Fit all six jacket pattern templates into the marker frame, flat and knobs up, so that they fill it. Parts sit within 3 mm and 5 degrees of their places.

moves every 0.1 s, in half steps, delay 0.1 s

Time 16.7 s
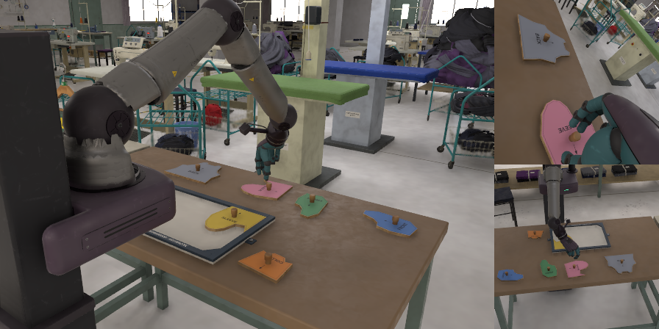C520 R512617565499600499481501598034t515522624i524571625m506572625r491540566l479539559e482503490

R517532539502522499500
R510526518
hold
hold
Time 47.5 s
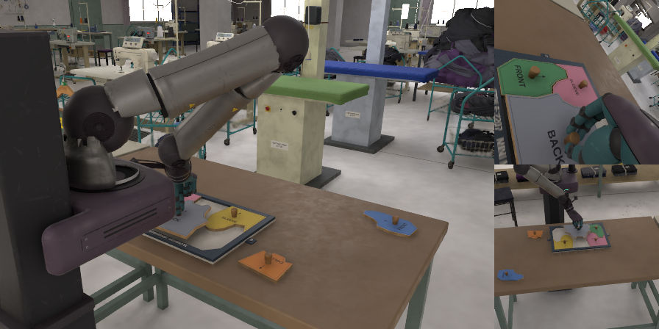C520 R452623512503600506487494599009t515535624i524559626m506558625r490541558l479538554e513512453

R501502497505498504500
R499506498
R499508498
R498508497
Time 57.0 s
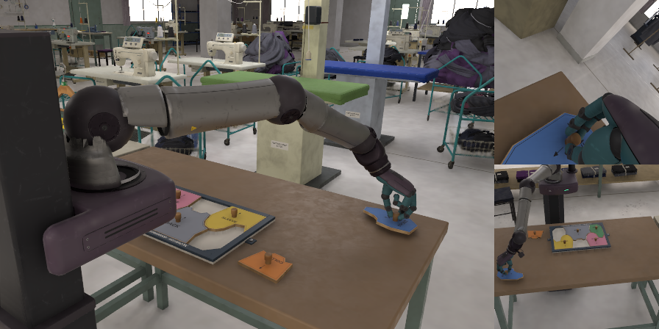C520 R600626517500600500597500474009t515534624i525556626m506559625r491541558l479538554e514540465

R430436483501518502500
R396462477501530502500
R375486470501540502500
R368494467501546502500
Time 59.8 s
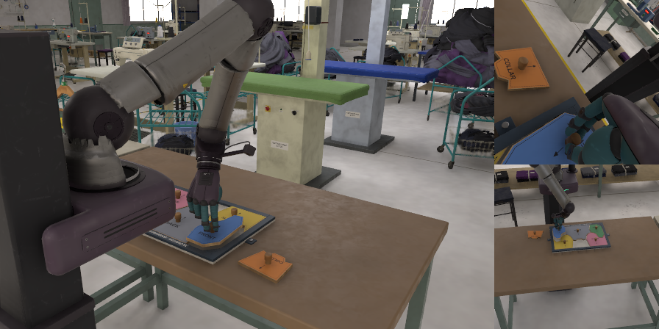C520 R477624490504600506489506401009t515534624i525556626m506559625r491541558l479538554e498499470

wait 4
R501500497
hold
hold
R501500497499500498500
R502504499496502498500
R502508499493502497500
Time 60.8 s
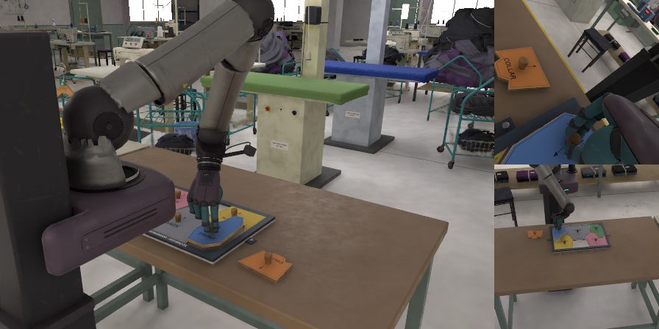C520 R478624490504600505489506401009t515534624i525556626m506559625r491541558l479538554e498499470

R500510500
R501510497
R499508491
R499506491498500501500
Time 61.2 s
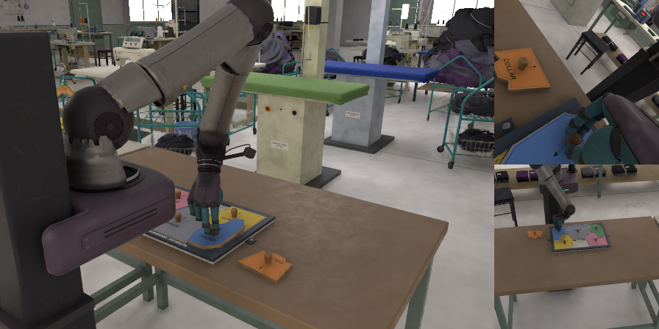C520 R478626490505600502488503401009t515534624i525556626m506559625r491541558l479538554e498501473

R498508494495500503500
R501512497492500506500
R502514496492500506500
R502512496492500506500
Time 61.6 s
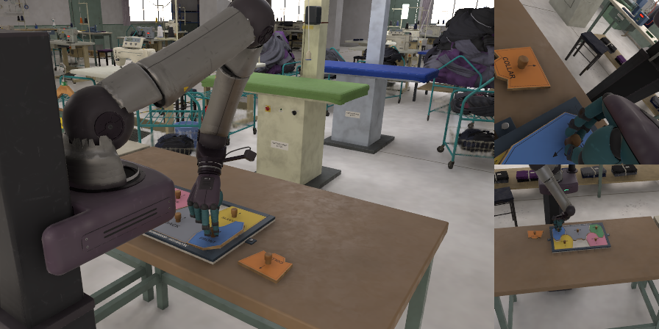C520 R478627490503600500488501401009t514532624i524554626m506557625r491541558l479538554e498503473

R501498497500500500500
R499498496
hold
hold
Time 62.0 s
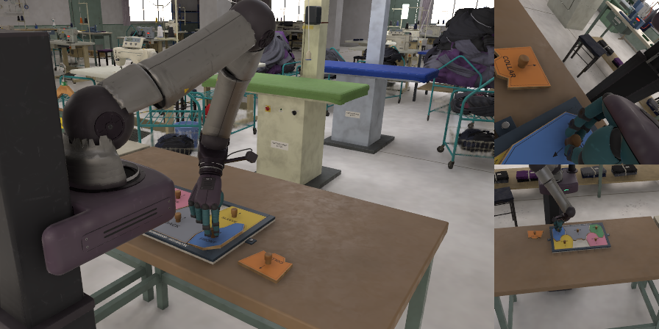C520 R478627490502600498488499401009t514532624i524554625m506557625r491541558l479538554e499504474

hold
hold
R500494493
R500488493503500501500
R502482492512500504500
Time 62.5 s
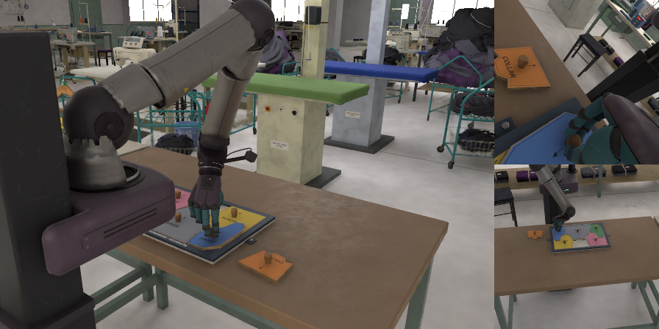C520 R478627490503600499488499401009t514532624i524554625m506557625r491541558l479538554e499504474

R503480491520500508500
R502484492519500506500
hold
hold
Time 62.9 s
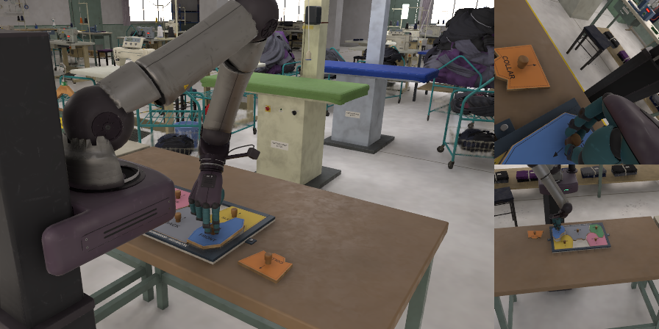C520 R478624489499600508488508401009t514533624i524555626m506558625r491541558l479538554e500499468

R500498500
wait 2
R500500500497500499500
R498502501494500495500
R498506504491500494500
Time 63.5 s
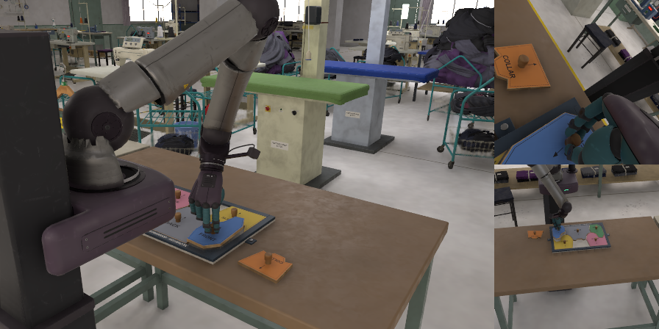C520 R478624489499600509488509401009t514533624i524555626m506558625r491541558l479538554e500499467

R497510502
R499510498
R500508493
R502506492498500501500
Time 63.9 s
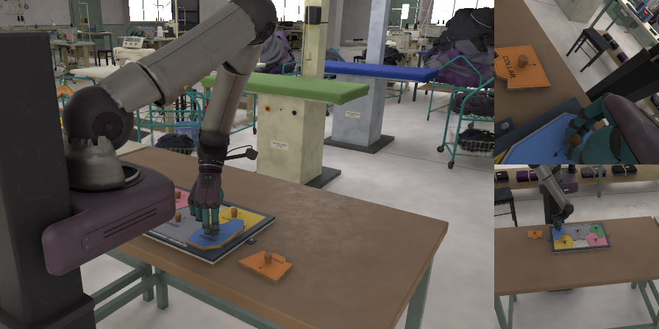C520 R478626489502600505488505401009t514533624i524555626m506558625r491541558l479538554e499501470

R501508494495500503500
R501512494492500506500
R502514496492500506500
R502512496492500506500
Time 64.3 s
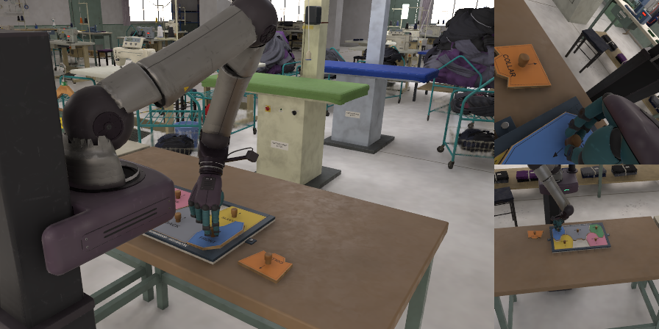C520 R478627489500600503488503401009t514531625i524554625m506557625r491541558l479538554e500503471

R501498497500500500500
R501498494
hold
hold
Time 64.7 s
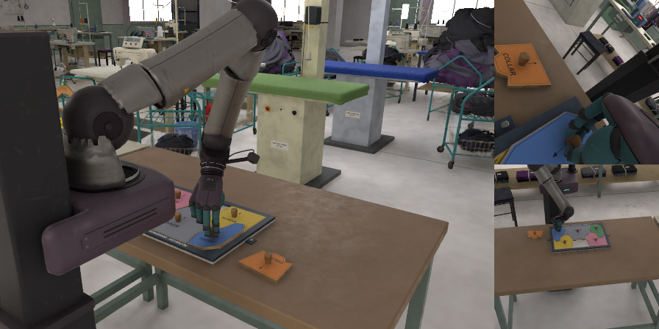C520 R478627490499600501488501401009t514531625i524553625m506557625r491541558l479538554e500504472

hold
hold
R502494492
R502488492503500501500
R502484489511498502500
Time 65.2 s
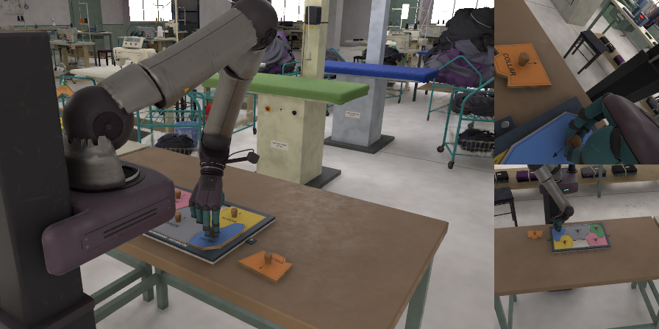C520 R478627489499600502488502401009t514531625i524553625m506557625r491541558l479538554e500503471

R502482489519498506500
R502486492519498506500
hold
R501496497
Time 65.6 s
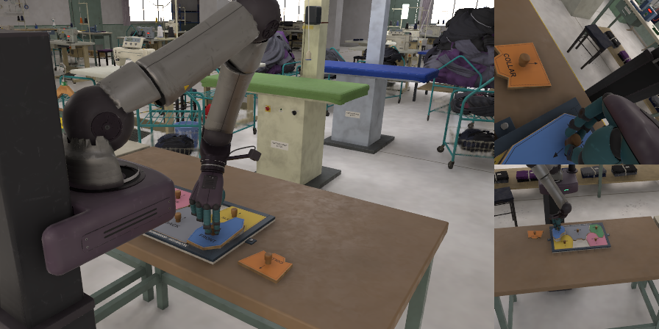C520 R478625488497599510489509401009t514532624i524554626m506557625r491541558l479538554e501499466

hold
hold
R499498498497500499500
R497498502491502494500
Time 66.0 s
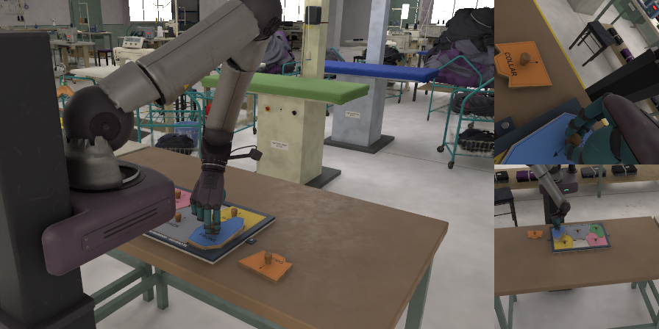C520 R478624488496599512489511401009t514533624i524555626m506558625r491541558l479538554e501498464

R495500506486502490500
hold
R498504504494500495500
R499506498
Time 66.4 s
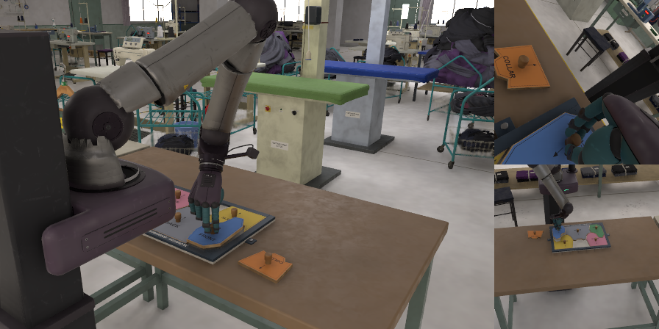C520 R478624489500600506489506401009t514533624i524555626m506558625r491541558l479538554e499500469

R501510497
R501508494
R500506493498500501500
R500506493495500503500
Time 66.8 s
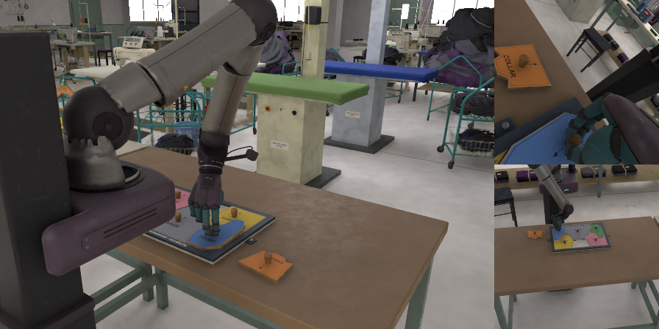C520 R478626489501600505489505401009t514533624i524555626m506558625r491541558l479538554e499501470

R501510494492500506500
R502514496492500506500
R502514496492500506500
hold
